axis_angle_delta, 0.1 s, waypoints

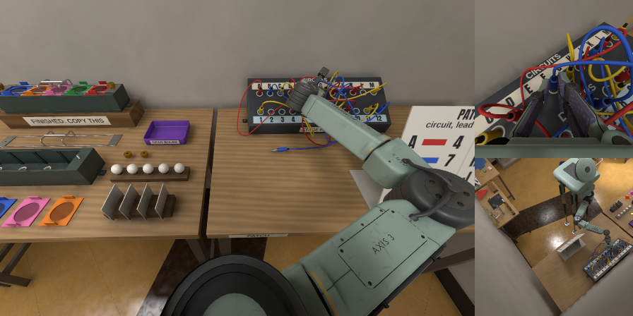R 916 -329 972, 81 -50 -30, -58 -75 -32, 15. Base. Head -2 47. Camera 235 -3 1311, 68 -2 -73, -3 -100 0

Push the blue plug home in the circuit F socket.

position: 0.0 0.1 -0.1; rotation: 0.57 0.74 0.36 0.5; gripper: 2.2
base: 0.0 0.0 0.0
head: 0.5 -0.1
